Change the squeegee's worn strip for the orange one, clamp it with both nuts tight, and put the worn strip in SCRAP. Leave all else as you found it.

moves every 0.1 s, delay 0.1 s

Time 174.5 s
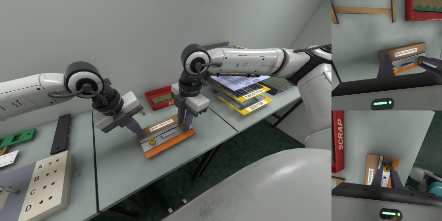C543 R519593319500600500545500411025e594529318 L478593312527595516582468548000e400531255

R500501501500559500500
R500501501500559500500e500495499
R500501501500559500500
R500501500500559500500
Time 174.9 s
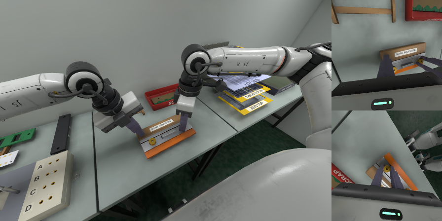C543 R519593319500600500449500414024e595527317 L478593312527595516581468548000e400531255

R500500500500559500500
R500500500500559500500e499495499
R500500500500559500500
R500501500500559500500
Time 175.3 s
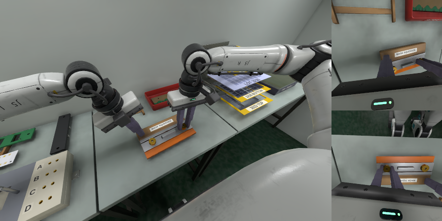C543 R519592319500600500401500485024e595526317 L478592312527595516581468548000e400531255

R499501500500559500500
R499501500500559500500e499496500
R499501500500558500500
R499501500500558500500
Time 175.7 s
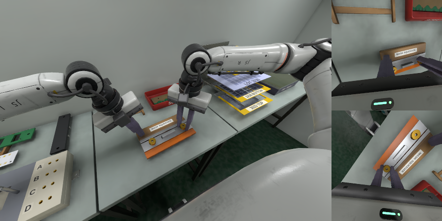C543 R519593319500600500426500567024e595525317 L478593312527595516582468548000e400531255

R499500500500555500513
R499500500500535500500e501495499
hold
hold
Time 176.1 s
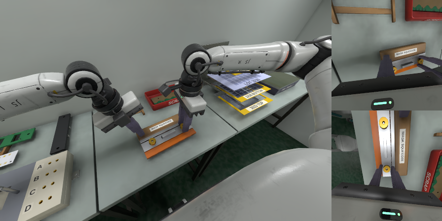C543 R519592319500600501470499595038e594524317 L478592312527595516582468548000e400531255

R500501501500496500500
R500501501500476500500
R500500501500455500500
R501500501500445500500
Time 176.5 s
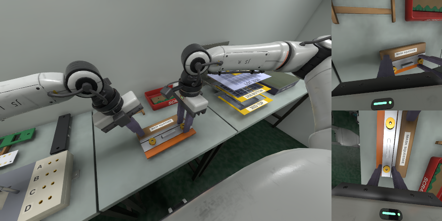C543 R519592319500600500447500585037e594524317 L478592312527595516582468548000e400531255

R500501500500444500500
R500501500500443500500e499500500
R500500500500443500500
R500500501500443500500
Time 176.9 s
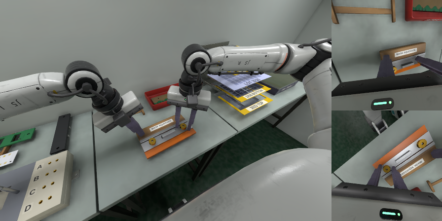C543 R519592319500600500400500506037e595525317 L478592312527595516581468548000e400531255

R500501501500443500500
R500500501500443500500
R500500500500443500500e500500500
R500501500500444500500
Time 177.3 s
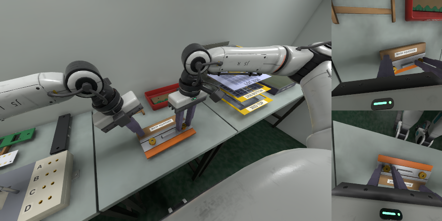C543 R519592319500600500430500428037e595527317 L478592311527595516582468548000e400531255

R499500500500444500500
R500500501500443500500
R500500501500443500500e500501500
R500501500500443500500
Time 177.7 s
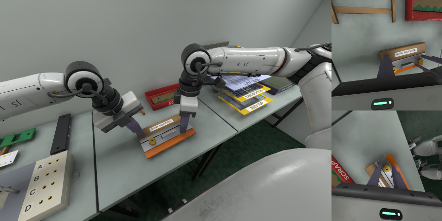C543 R519592319500600500508500400037e595528317 L478592312527595516582468548000e400531255

R500501500500443500500
R500501500500443500500
R500500501500443500500e500500500
R500500501500443500500
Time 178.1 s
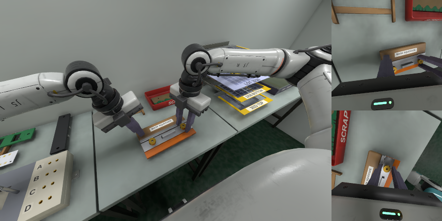C543 R519593319500600500581500441037e595529318 L478592311527595516582468548000e400531255

R500500500500444500500
R500501500500444499500
R500500501500447499463
R500500501500467500500
